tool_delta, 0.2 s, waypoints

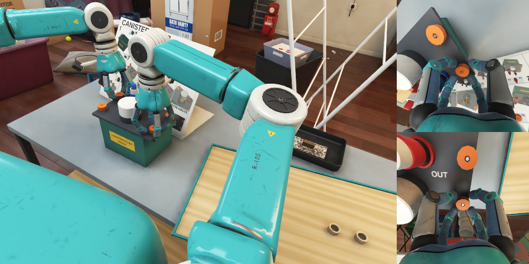R -88 430 532, -1 100 0, 33 0 -94, 34, tips 0 -23 123, 24 0 123, 0 24 124, -24 0 123. L -214 426 687, 14 99 -9, -95 16 27, 34, tips 0 23 123, 24 0 123, 0 -24 124, -23 0 123. Base. Camera 566, 4 63 77, 100 -6 0

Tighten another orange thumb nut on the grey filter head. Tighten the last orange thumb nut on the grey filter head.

R500500499501500458500t500500500i500500500m500500500r500500500 L501500499500500458499t500500500i501500500m500500500r500500500 B500500500
